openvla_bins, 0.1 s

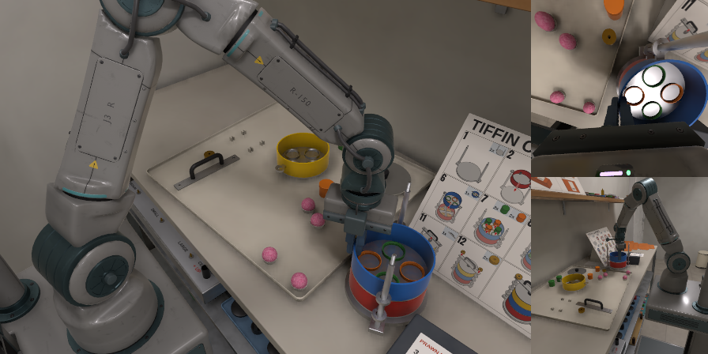R 160 125 720, 6 77 64, 93 20 -32, 3. Base. Camera 668, -5 -76 -64

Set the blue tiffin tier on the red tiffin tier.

128 128 128 128 128 128 35 128 128 128
